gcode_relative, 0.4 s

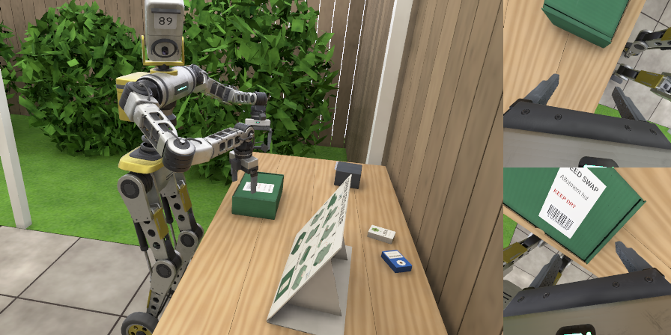R 400 -95 122, 2 11 -99, 83 -56 -5, 100. L 357 238 153, 7 -25 -97, -97 -25 0, 100. Base. Camera 751 -1349 749, -23 89 -39, 96 27 5

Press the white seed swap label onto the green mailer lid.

T1 G91 G1 X-3.5 Y-100.1 Z23.0 A5.5 B-6.3 C23.4 S100.2
